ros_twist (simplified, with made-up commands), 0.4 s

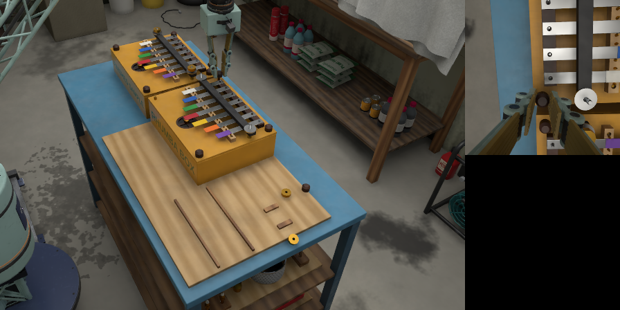R 925 26 163, 0 0 -100, -98 18 0, 24. Base. Camera 206 -1215 1072, 39 62 -68, 86 -51 3

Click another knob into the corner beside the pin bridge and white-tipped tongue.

twist: {linear: {x: -0.002, y: -0.002, z: -0.024}, angular: {x: 0.00, y: 0.00, z: 0.00}}
gripper: {position: 0.016}
cmd_vel: {linear: {x: 0.000, y: 0.000}, angular: {z: 0.000}}
